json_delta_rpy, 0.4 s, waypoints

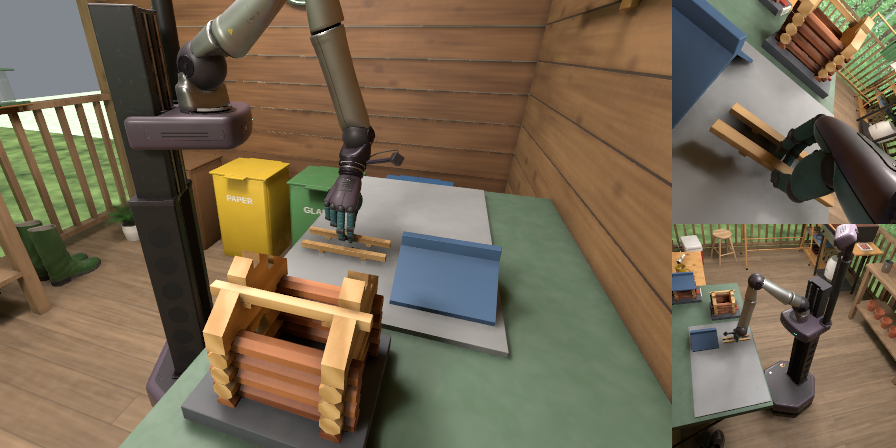R 406 -245 45, 0 0 -100, -39 -92 0, 9, tips 15 34 124, 23 58 125, 6 58 125, -10 40 61, -21 40 55. Base. Camera 305 -966 438, 9 89 -45, 100 -9 2

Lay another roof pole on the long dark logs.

{"arm": {"position": {"x": -20.8, "y": -69.4, "z": 64.9}, "rotation": {"roll": 0.4, "pitch": 0.3, "yaw": -0.1}, "grip": 0.00, "thumb": {"thumb_x": 1.7, "thumb_y": 16.2, "thumb_z": -5.7}, "index": {"index_x": -1.2, "index_y": -8.8, "index_z": -2.9}, "middle": {"middle_x": -0.6, "middle_y": -8.5, "middle_z": -3.7}, "ring": {"ring_x": 0.0, "ring_y": 0.0, "ring_z": -3.7}, "little": {"little_x": -0.1, "little_y": 0.3, "little_z": -2.7}}, "base": {"forward": 0.0, "left": 0.2, "turn_left": 0.0}}
